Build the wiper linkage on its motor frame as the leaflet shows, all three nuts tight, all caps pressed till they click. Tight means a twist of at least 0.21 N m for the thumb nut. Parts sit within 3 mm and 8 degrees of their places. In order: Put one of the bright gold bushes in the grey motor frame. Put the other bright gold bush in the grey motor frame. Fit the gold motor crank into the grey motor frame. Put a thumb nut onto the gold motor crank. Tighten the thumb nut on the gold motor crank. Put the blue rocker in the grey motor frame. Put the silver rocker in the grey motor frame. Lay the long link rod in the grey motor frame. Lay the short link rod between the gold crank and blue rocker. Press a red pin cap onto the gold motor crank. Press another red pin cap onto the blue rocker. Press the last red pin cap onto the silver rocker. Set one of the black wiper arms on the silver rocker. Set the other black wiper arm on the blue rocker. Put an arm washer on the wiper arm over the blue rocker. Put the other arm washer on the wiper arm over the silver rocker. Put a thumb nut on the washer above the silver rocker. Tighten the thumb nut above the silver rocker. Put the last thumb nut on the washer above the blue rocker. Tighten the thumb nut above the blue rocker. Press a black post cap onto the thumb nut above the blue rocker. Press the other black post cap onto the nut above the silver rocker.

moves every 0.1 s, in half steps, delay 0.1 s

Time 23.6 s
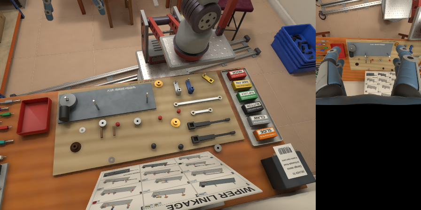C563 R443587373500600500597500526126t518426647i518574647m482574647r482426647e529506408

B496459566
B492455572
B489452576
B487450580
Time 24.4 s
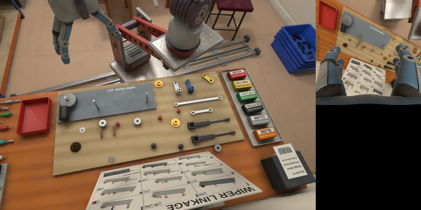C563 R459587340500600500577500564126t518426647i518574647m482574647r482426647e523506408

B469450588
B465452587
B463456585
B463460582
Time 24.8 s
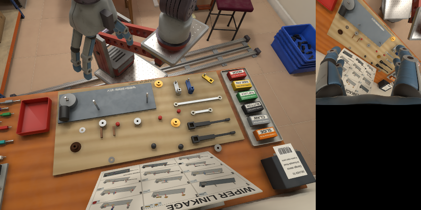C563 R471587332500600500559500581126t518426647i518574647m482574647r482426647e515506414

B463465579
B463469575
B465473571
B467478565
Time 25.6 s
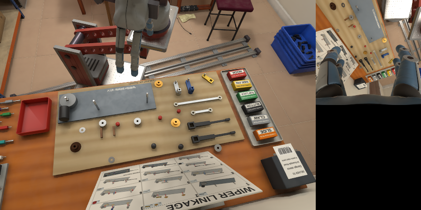C563 R490587339500600500522500598126t518426647i518574647m482574647r482426647e499506431

B484494531
B489496523
B493497515
hold
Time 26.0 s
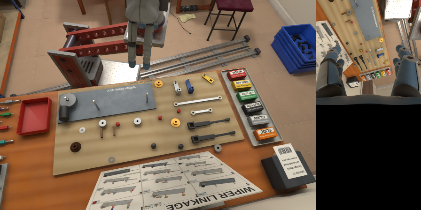C563 R495587344500600500513500599126t518426647i518574647m482574647r482426647e494506437

hold
hold
hold
hold
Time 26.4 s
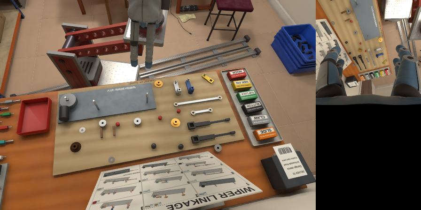C563 R496587344500600500511500599126t518426647i518574647m482574647r482426647e494506437

hold
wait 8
R505516507500522500500t500503500i500497500m500497500r500503500
R509534513500548500500t500506500i500494500m500494500r500506500
R514554520500576500500t500509500i500491500m500491500r500509500
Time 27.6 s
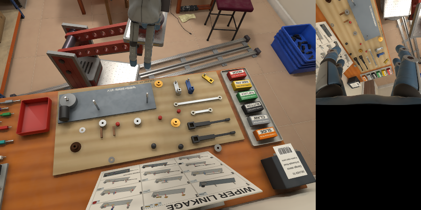C563 R496589345500600500522500598126t518428647i518572647m482572647r482428647e494506438

R517568525500596500500t500510500i500490500m500490500r500510500
R519576528500606500500t500509500i500489500m500489500r500511500
R519578528500608500500t500507500i500489500m500489500r500511500
R519578528500610500500t500506500i500489500m500489500r500511500
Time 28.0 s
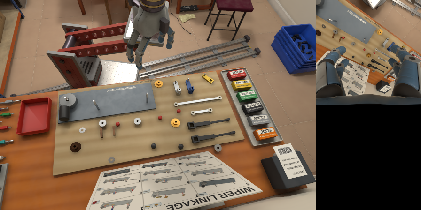C563 R500603350500600500578500562104t518440647i518559647m482559647r482441647e495506438

R521578530500610500500t500505500i500489500m500489500r500511500
R522576528500610500500t500506500i500489499m500489499r500511499
R521576530500610500500t500507500i500489495m500489495r500511495
R519578528499610498500t500508500i500489490m500489490r500511490
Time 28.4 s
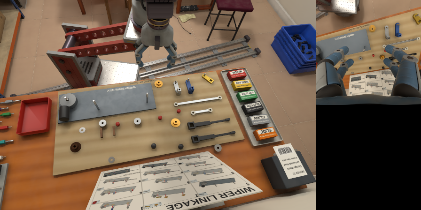C563 R504619356500600501599500488083t518447647i518546646m482546646r482454646e496506436

R521578530497610500500t500509499i500489487m500489487r500511487
R519576528500608500500t500509495i500490488m500490488r500510488
R519574528500604500500t500509492i500491493m500491493r500509493
R516562523500588500500t500509489i500497497m500497497r500503497
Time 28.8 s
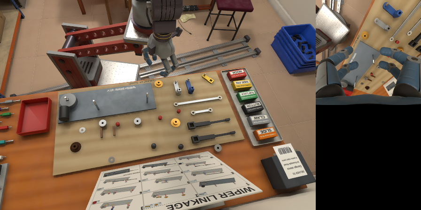C563 R508635362500600500562500422057t518458644i518531632m482531632r482469632e497508432

R513544518500564500500t500509488i500497499m500497499r500503499
R506522508500536500500t500510491i500498499r500502499
Rt500507498i500496499m500496499r500504499
Rt500504503i500487495m500487495r500513495
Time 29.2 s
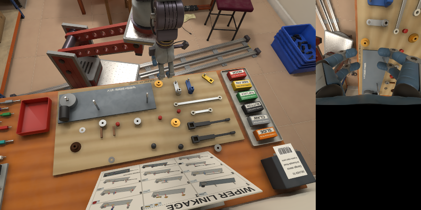C563 R510643365500600500527500404041t518471631i518528631m482528631r482472631e499509426

R500500500t500495502i500499500m500499500r500501500
R500502500t500498498
R500514503t500503497i500505503m500505503r500495503
R497532507t500504497i500503501m500503501r500497501
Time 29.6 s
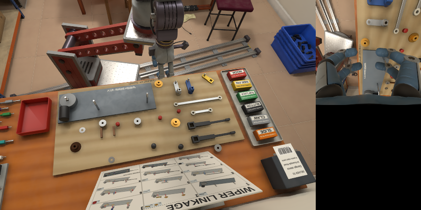C563 R510643365500600500527500404039t518470632i518524630m482525630r482476630e499509426

R498556511499500498500t500503499
R496572515
R496570512i500501500
R497554509
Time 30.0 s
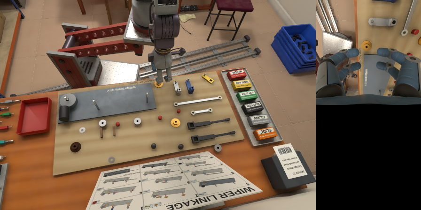C563 R510655368500600500527500404037t518473631i518526631m482526631r482474631e500512419

R497530507
hold
R500500500
hold
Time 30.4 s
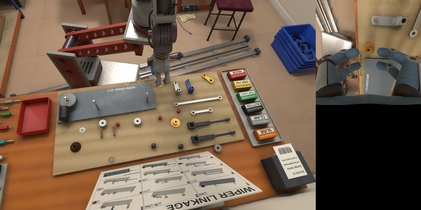C563 R509661369500600500527500404037t518474631i518527631m482526631r482474631e501514412

hold
R500514500
R500530500
R500550500
R500562500
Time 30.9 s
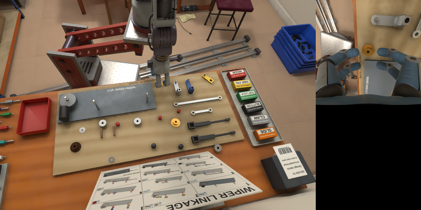C563 R509665369500600500527500404037t518474631i518527631m482526631r482474631e502516410

R500558500
R500544500
R500524500
hold
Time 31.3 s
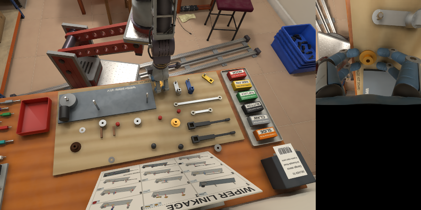C563 R509675369500600500527500404037t518474630i518526630m482526630r482474630e504522399

Rm500501501
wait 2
Rt500504501i500496501m500497501r500503501
Rt500505501m500496501r500504501
hold
Ri500496501m500496501r500504501
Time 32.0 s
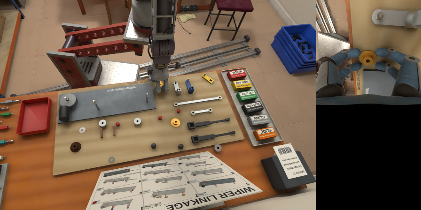C563 R509675369500600500527500404031t518477630i518523630m482523630r482476629e504522399

Rt500502501i500496501m500496501r500504501
Ri500496501m500496501r500504501
Rt500502501i500496501m500496501r500504501
Rt500503501i500496501m500496501r500504501
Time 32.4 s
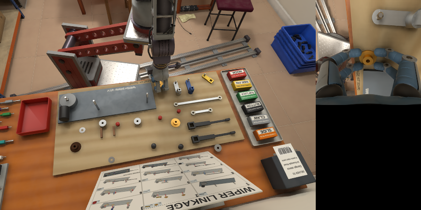C563 R509675369500600500527500404025t518479630i518520630m482519630r482480630e504522399

Rt500503501i500501501m500496501r500504501
Rt500498501m500496501r500504501
Rm500500501r500504500
Rr500505500
R501510502
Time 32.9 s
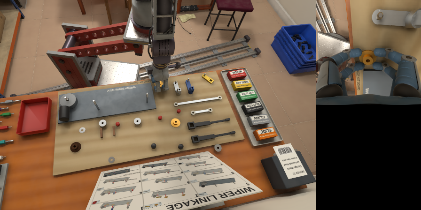C563 R509675369500600500527499404025t518479630i518519630m482517630r482483630e504522399

hold
Rr500504501
Rm500501501r500504501
hold
